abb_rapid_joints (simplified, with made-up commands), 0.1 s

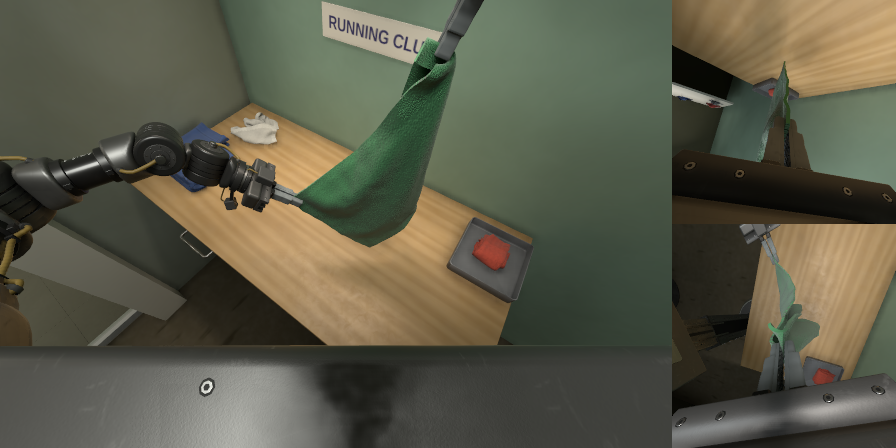R joints 146 20 -124 91 -60 61 -94, 494 -147 1478, -8 26 -96, 98 -16 -12, 4. L joints 71 46 -82 108 -41 14 60, 495 95 1149, 0 -81 -58, 100 0 0, 3. Torso joints 940. Base. Head 0 57. Camera 120 0 1623, 54 0 -84, 0 -100 0
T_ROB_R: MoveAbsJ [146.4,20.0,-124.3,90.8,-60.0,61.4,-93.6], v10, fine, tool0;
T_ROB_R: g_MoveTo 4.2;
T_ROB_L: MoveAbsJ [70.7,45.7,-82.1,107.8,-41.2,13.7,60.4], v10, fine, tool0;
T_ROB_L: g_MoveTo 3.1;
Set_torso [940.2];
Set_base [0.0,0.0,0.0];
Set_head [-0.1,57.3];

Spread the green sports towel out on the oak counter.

T_ROB_R: MoveAbsJ [145.2,21.0,-123.1,91.7,-62.3,59.2,-85.4], v60, fine, tool0;
T_ROB_R: g_MoveTo 1.3;
T_ROB_L: MoveAbsJ [73.0,46.1,-82.7,108.3,-43.4,13.5,61.6], v100, fine, tool0;
T_ROB_L: g_MoveTo 2.8;
